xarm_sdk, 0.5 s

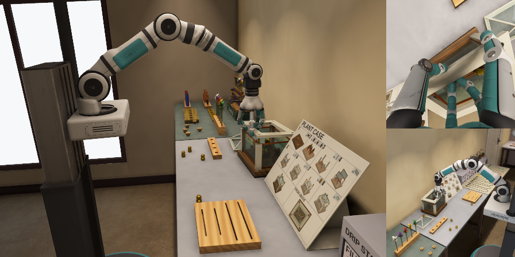R 710 45 1008, -1 0 -100, 100 -1 -1, 29, tips 0 -23 145, 89 -29 145, 10 20 145, -10 20 145, -89 -29 145. Base. Camera 268 -1170 1430, 14 94 -31, 99 -16 -5
arm.set_servo_cartesian([709.7, 44.6, 1008.3, -179.6, 0.3, 89.6])
arm.set_gripper_position(157)
arm.move_thumb(0.0, -22.6, 145.1)
arm.move_index(89.1, -29.3, 145.0)
arm.move_middle(10.0, 20.3, 145.3)
arm.move_ring(-9.8, 20.2, 145.0)
arm.move_little(-88.9, -28.7, 145.2)
base.move(0.0, 0.0, 0.0)

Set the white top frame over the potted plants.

arm.set_servo_cartesian([710.3, 41.7, 1002.8, -179.8, 0.3, 89.6])
arm.set_gripper_position(76)
arm.move_thumb(0.0, 1.3, 130.2)
arm.move_index(88.8, -29.1, 145.2)
arm.move_middle(1.2, 1.1, 134.1)
arm.move_ring(-0.8, 0.9, 133.1)
arm.move_little(-88.6, -28.6, 145.4)
base.move(0.2, 0.0, 0.0)
